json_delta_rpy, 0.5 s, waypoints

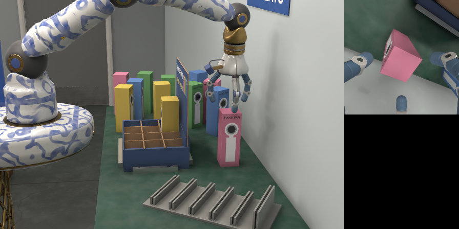R 636 -36 203, 1 10 -99, 9 99 11, 92, tips 0 -54 146, 47 27 147, -46 26 147. Base. Camera 244 -1251 569, 17 94 -31, 98 -17 0

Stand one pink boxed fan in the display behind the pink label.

{"arm": {"position": {"x": 0.2, "y": -5.4, "z": -9.6}, "rotation": {"roll": -0.2, "pitch": 0.0, "yaw": 0.6}, "grip": 0.63, "thumb": {"thumb_x": 0.0, "thumb_y": 2.0, "thumb_z": 0.0}, "index": {"index_x": -2.0, "index_y": -1.0, "index_z": 0.0}, "middle": {"middle_x": 1.0, "middle_y": 0.0, "middle_z": 0.0}}, "base": {"forward": -0.1, "left": 0.0, "turn_left": 0.0}}
